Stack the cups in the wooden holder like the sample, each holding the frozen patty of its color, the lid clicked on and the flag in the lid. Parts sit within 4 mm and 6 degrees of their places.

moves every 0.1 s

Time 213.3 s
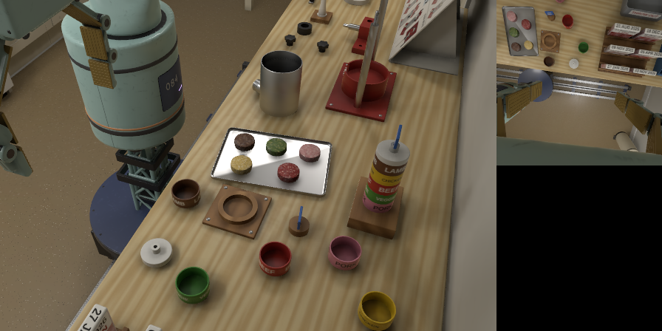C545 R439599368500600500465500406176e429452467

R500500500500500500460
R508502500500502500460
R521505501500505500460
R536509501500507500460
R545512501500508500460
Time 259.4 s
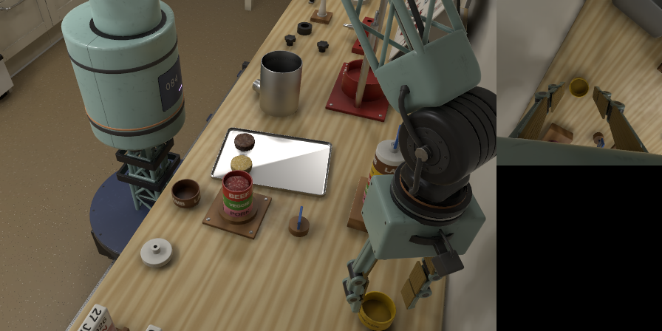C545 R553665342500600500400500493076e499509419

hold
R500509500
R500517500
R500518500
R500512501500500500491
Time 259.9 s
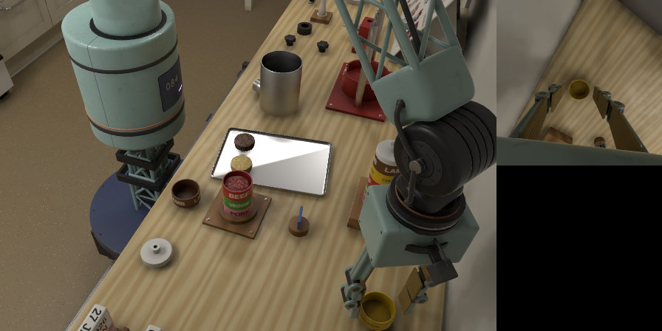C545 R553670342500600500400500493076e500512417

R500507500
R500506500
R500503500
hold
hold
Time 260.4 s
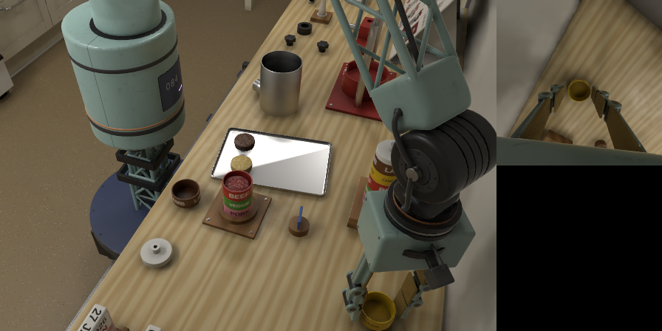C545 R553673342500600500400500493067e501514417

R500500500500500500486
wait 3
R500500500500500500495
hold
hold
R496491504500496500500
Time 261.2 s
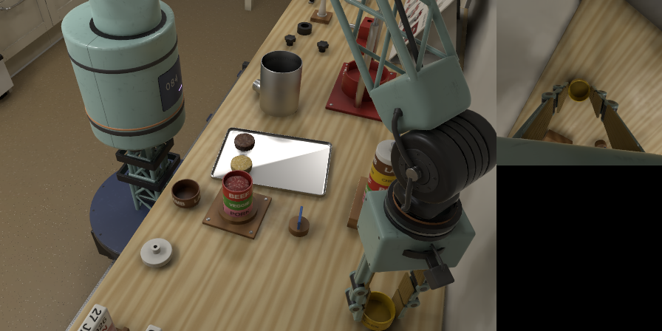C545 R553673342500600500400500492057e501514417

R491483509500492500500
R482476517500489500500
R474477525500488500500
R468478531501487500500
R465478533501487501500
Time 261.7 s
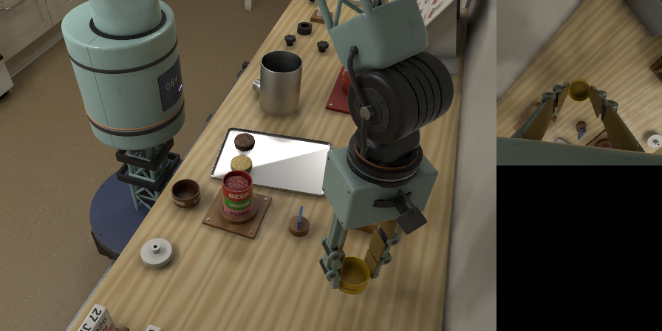C545 R541661354502600498405501470057e492497426

R465480533502487502500
R464481534502487502500
R464482534502487502500
R465483534502487502500
R465484534502487502500
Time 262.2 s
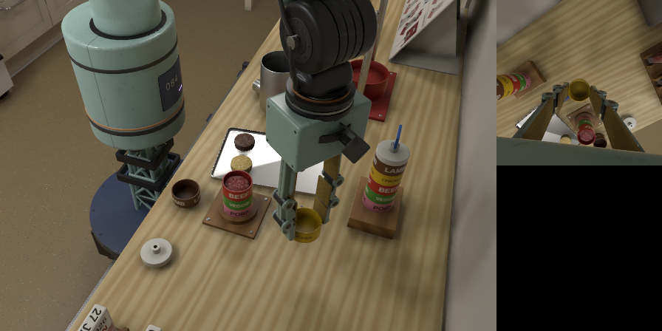C545 R522651373502600498415500447057e480479439

R464485534502487502500
R463486534502487502500
R464488534502487502500
R464490535502487502500
R464493534502487502500
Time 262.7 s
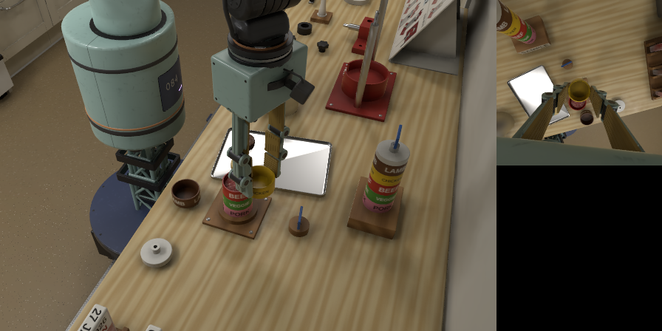C545 R502645391501600498431499428057e467466452

R470501528502488502500
R479508520502488502500
R490511509502491502500
R497509503502495501500
R500506499501498501500
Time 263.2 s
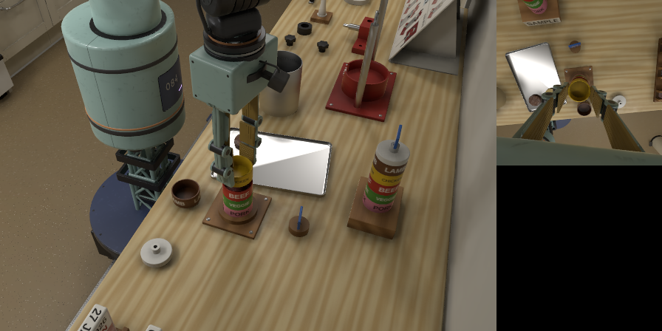C545 R495648399500600500443500418057e464463454

hold
R500500500
hold
hold
R500501500
R500503500
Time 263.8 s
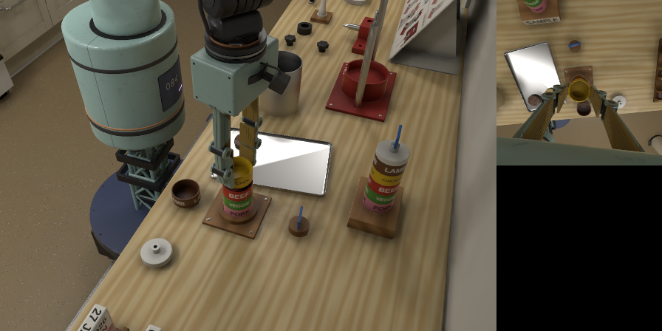C545 R495649399500600500443500418057e464464454

R500505500
R500505500
R500504500
R500503500
hold
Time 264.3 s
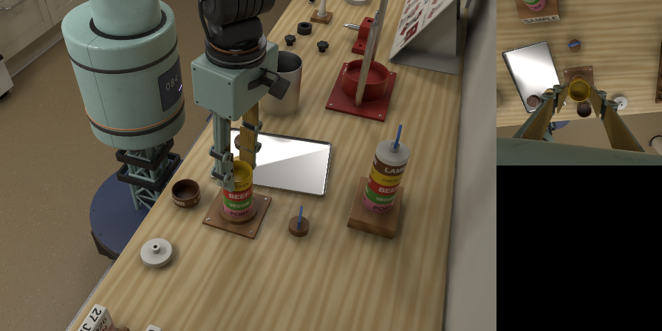C545 R495651399500600500443500418057e465465452

hold
R500500500
hold
R500500500500500500511
hold
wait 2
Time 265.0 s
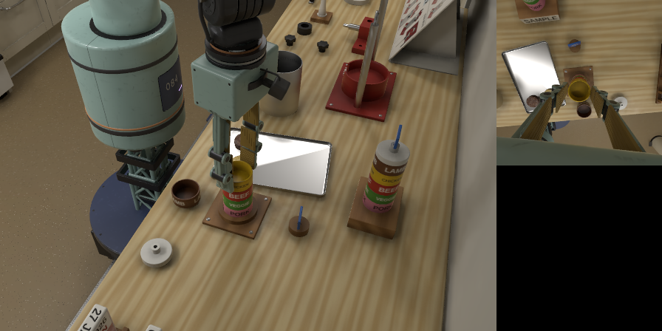C545 R495651399500600500443500418068e465465452

hold
hold
R500498500
R500490500500502500500
R500481503500504500500
R501477516500505500500
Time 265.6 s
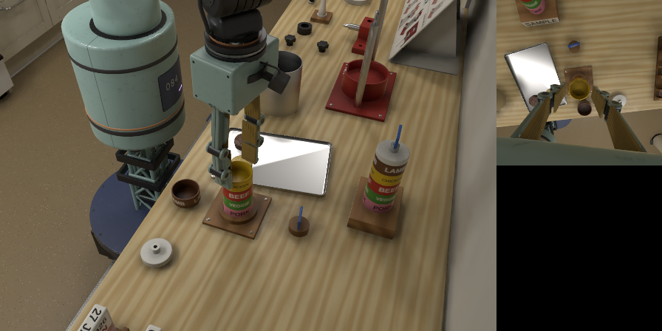C545 R495647399500600500441500419068e463463455

R502480531500506500496
R502490543500506500500
R502502546501506500500
R502518543501506500500
R502529537502506500500
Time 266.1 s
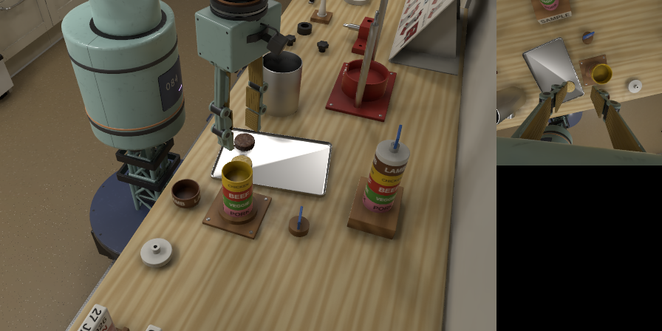C545 R496644420500600498432499427064e464457468

R501539528502506500500
R501542519502506500500
R500538511501506499500
R500531504501506499500
R499520502501504499500
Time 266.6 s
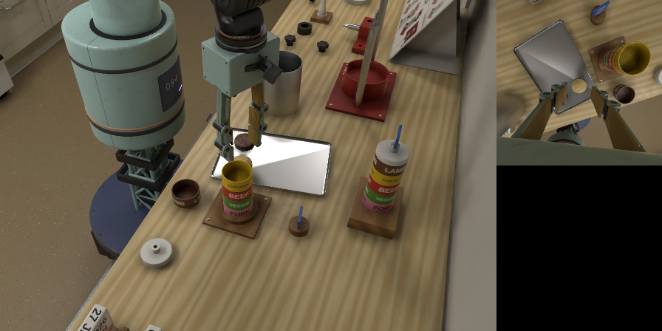C545 R496665429500600499424499435064e476467456

R500512500501502500500
R500505500500501500500
hold
hold
hold
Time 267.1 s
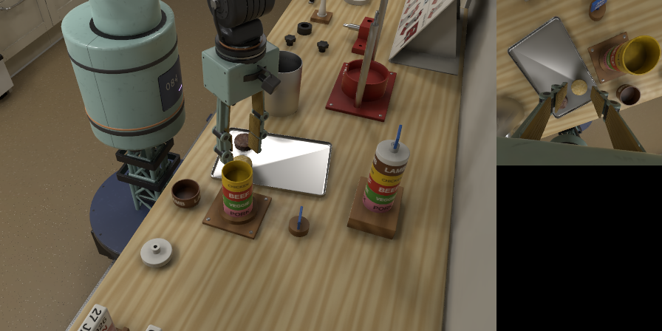C545 R496668429500600500423500437064e478469453

R500507500
R500514500500500500490
R500514500
R500508500
hold
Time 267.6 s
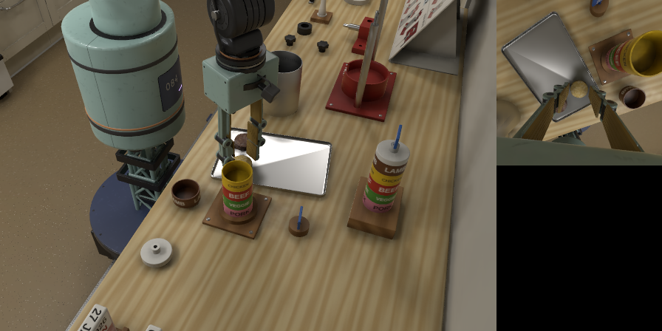C545 R496673429500600500423500437054e481473449

hold
hold
R500500500500500500487
hold
hold
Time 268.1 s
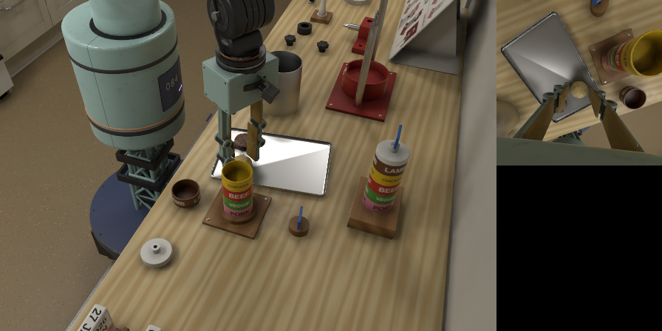C545 R496673429500600500423500437054e481473449

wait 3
R500500500500500500496
hold
hold
R500490500
R500478499
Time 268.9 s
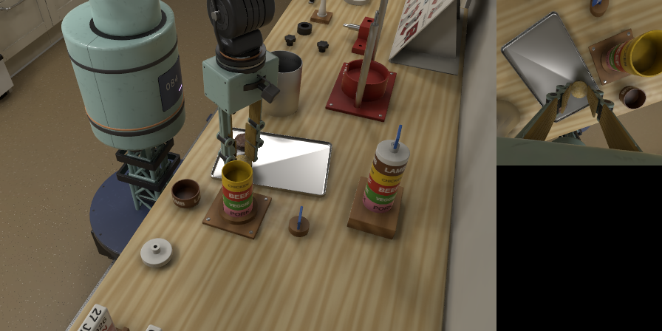C545 R496672429500600500423500437044e480472450

R499465496
R500459491
R499456485
R499457478
R498461470
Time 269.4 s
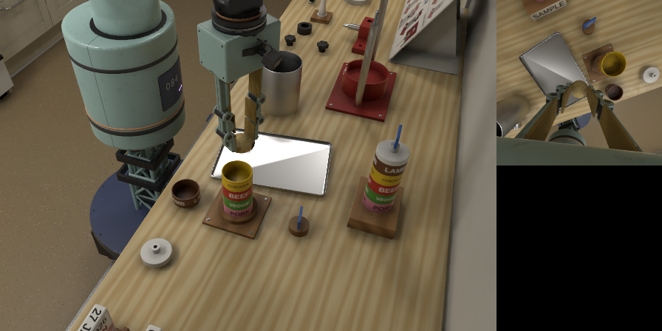C545 R496650423500600500423500437044e466459465

R498467464
R498476457
R498486455
R498499461
R498509472
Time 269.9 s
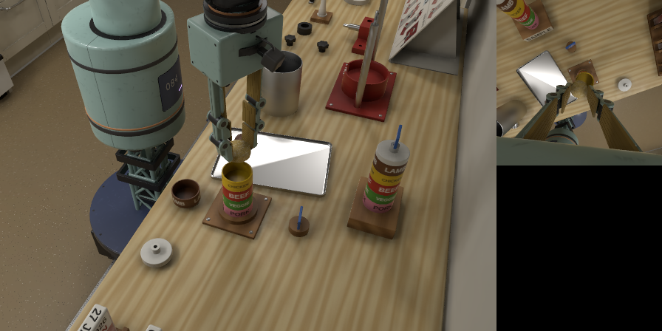C545 R495639402500600502423501437044e460459461

R500512485
R500511495
hold
hold
hold
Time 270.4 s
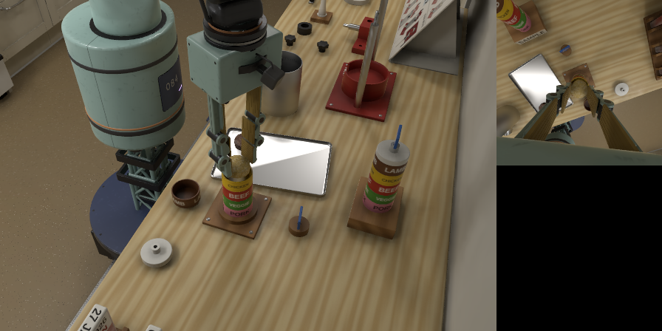C545 R495643399500600500423500437044e462461457

R500501500
hold
R500500500
R500501500
R500503500
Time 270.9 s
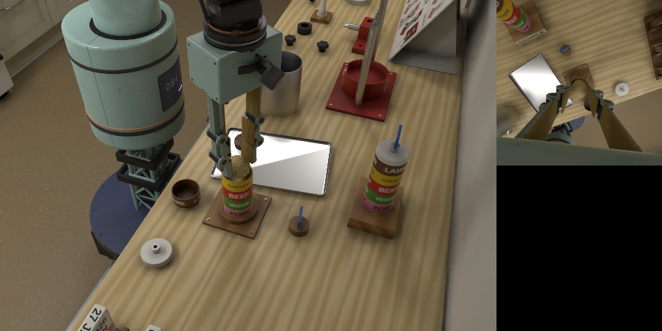C545 R495644399500600500423500437044e462462457

R500505500
R500506500
R500506500
R500505500
R500503500
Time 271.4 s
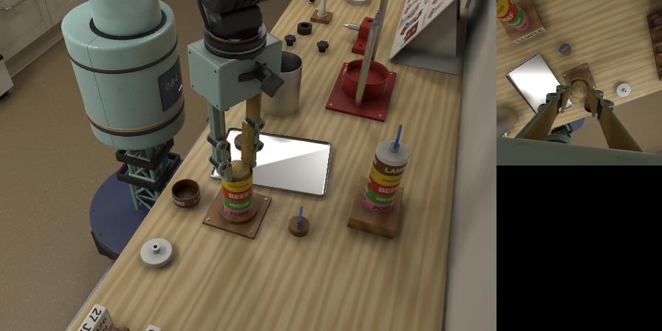C545 R495647399500600500423500437044e463463455

R500502500
R500501500500500500522
hold
hold
hold
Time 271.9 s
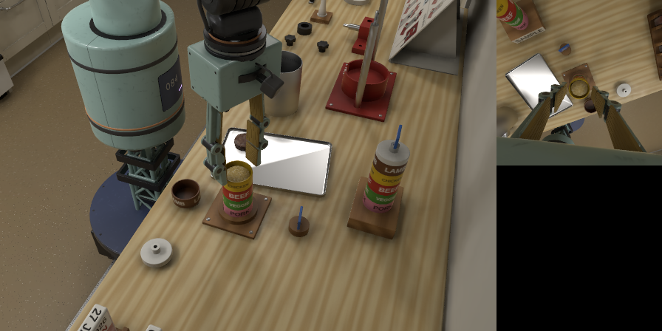C545 R495647399500600500423500437066e463463454

hold
hold
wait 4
R496491501500499500510
R489484503
R474486508500498500500
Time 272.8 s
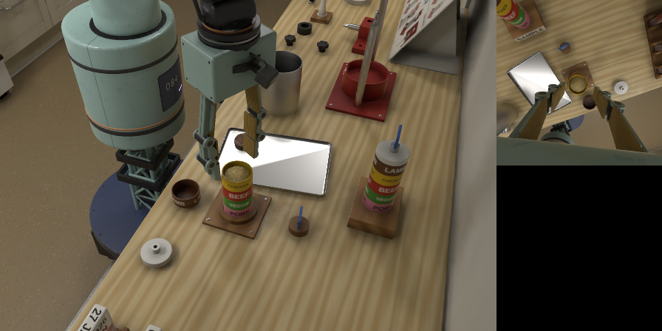C545 R491643400500600500423500436076e461461457

R462496512500498500500
R457509513500498500500
R459520513500498500500
R467533510501498501500
R474539508501498502500
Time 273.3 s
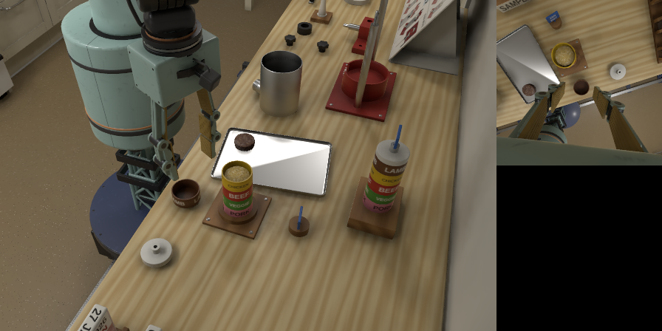C545 R472650405502600500426501433076e451460455

R486537504500497502500
R494531502
R498520502500498501500
R500512500
R500505501
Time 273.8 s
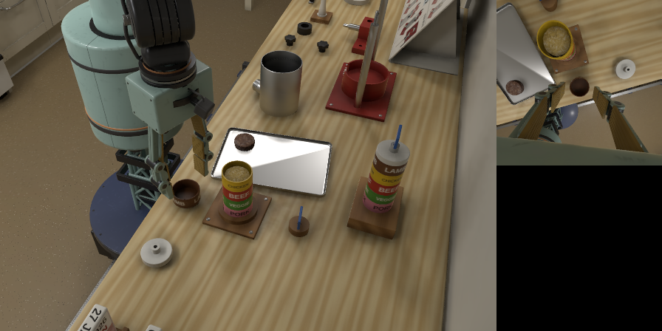C545 R468665407501600500428501430076e454468442

R500502500
hold
hold
R500508499
R500516500
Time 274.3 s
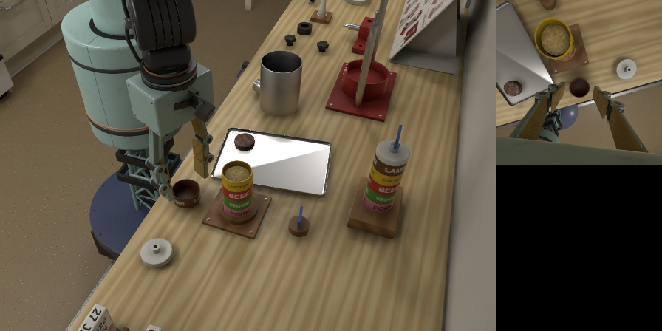C545 R468667407500600500428500430076e455469441

R500517500
R500512500500500500491
R500508500
R500506500
hold
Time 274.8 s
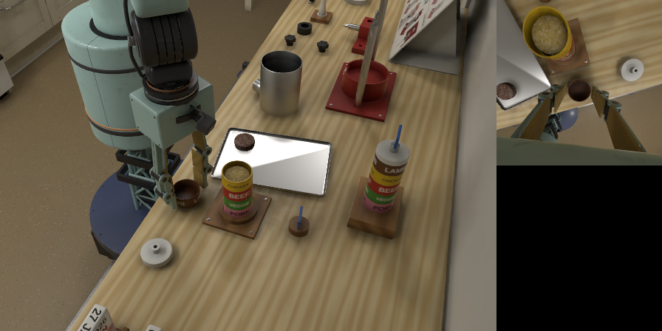C545 R468673407500600501428500430067e457474435

hold
hold
R500500500500500500486
hold
hold
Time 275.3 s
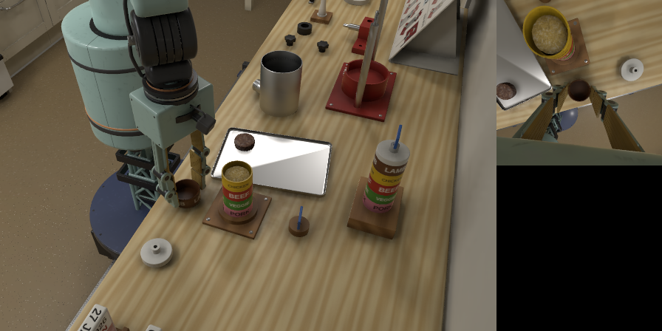C545 R468673407500600500428500430056e457474435

hold
hold
R500500500500500500495
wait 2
R500491500500495500500
R501481500500490500500
R502470500500487500500
R503464498500485500500
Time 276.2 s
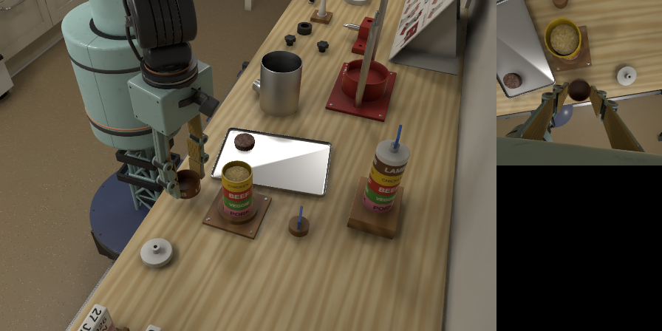C545 R469663407500600500440500420056e455468442

R506459498500484501500
R510459497500484500500
R515461496501485500500
R519463494501485500500
R526468492501484500500
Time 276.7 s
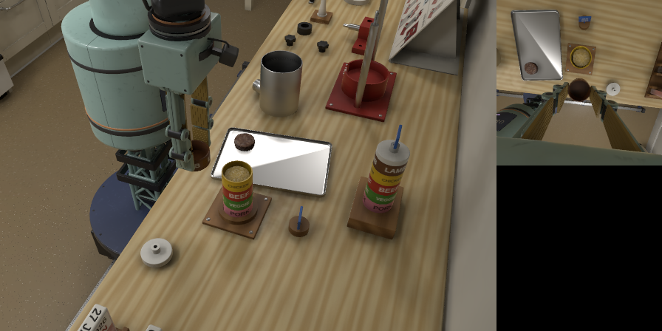C545 R476642404500600500466500406056e451457460

R532474491500484500500
R537486489500484500500
R538497488500484499500
R531508490501484499500
R520515494500485498500
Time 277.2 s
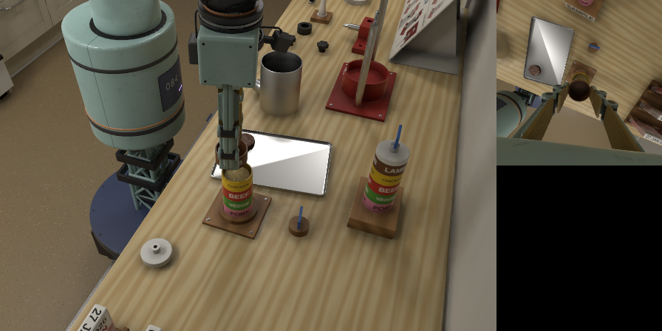C545 R493638399498600501496500400056e459459461

R509515497500489498500
R502511500500494498500
R500505500
hold
hold
hold
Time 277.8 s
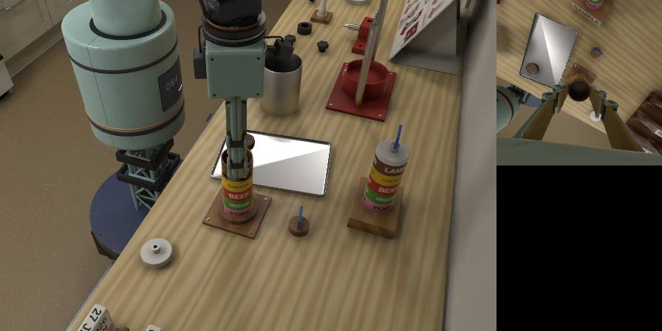C545 R495642398500600500504500400056e461461458

R500501500
R500502500
R500504500
R500505500
R500504500
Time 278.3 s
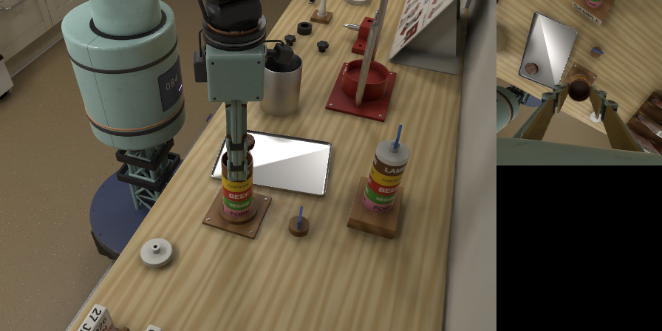C545 R495643398500600500504500400056e462461457

R500504500
R500504500
hold
hold
R500500500499500500511
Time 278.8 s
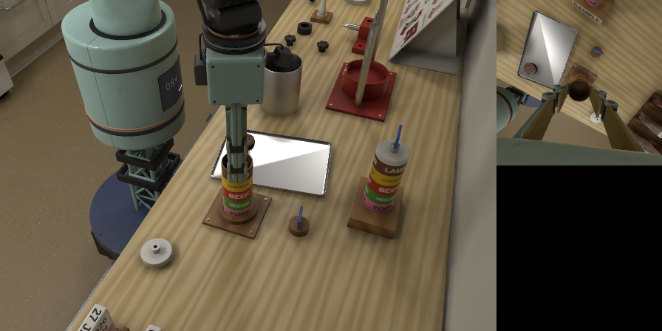C545 R495645398500600500504500400056e462462456

hold
hold
hold
R500498500
R500490500500502500500
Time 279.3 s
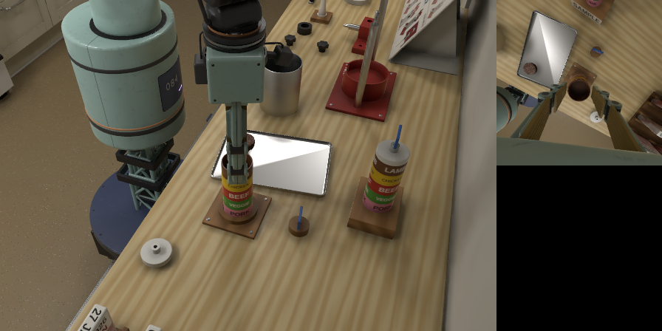C545 R495644398500600500504500400068e462462456

R500481502500505500500
R501474512500507500500
R502475523501508500496
R502487536501508500500
R503501543500508500500
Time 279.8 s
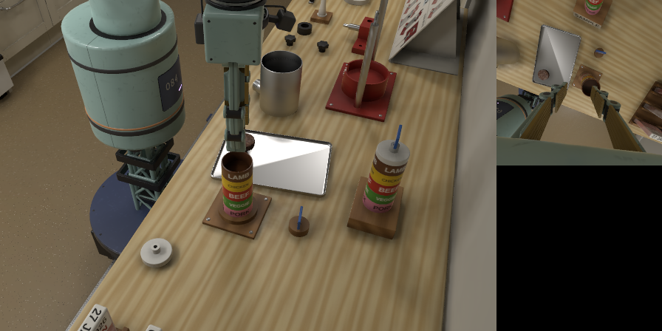C545 R495634410500600499490499401064e458455469

R503513546501508500500
R503518545501508500500
R503523541502508500500
R503525541502508500500
R502529538502508500500
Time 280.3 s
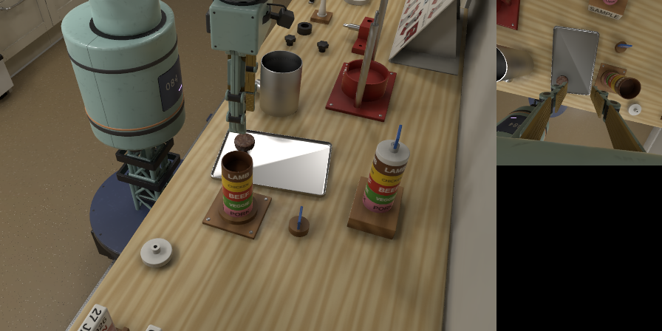C545 R497645433499600499475499403064e464454475

R502532536502508499500
R502535532501508499500
R501536527501508499500
R501533518502507500500
R500528510502507500500
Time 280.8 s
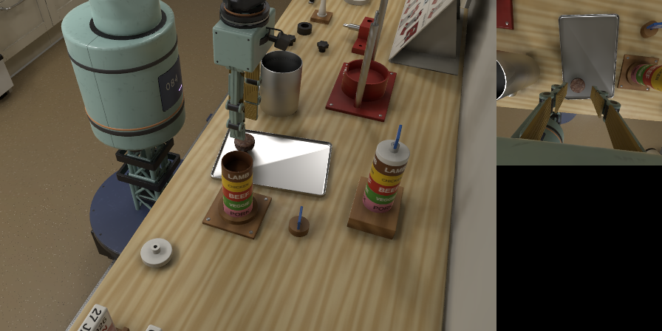C545 R498662447500600499462499408064e479463468

R500519504501506499500
R499512501
R499504500500501500500
R501501500
hold
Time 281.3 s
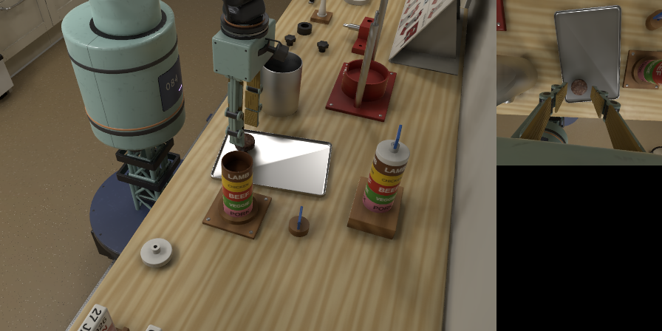C545 R498668448500600500457500410064e484467463

hold
R500508500
R500514500500500500490
R501514500
R500508501
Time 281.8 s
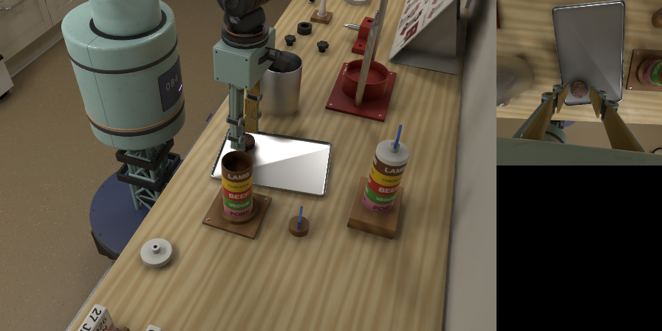C545 R498673448500600500457500410054e488471459

R500504500
hold
hold
R500499500500500500487
hold
